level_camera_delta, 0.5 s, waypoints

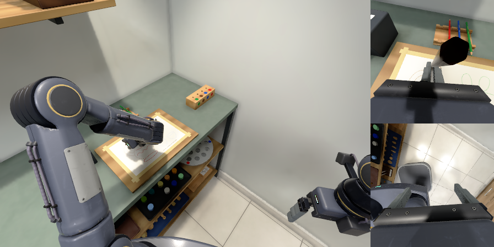R 320 462 127, 0 100 0, 98 0 -20, 110. L -250 587 498, -63 64 44, 57 -1 82, 6. Base. Camera 627, 0 71 71, 100 0 0

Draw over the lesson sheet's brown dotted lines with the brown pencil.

R500500500500500500500 L508503498499499500494 B500500500
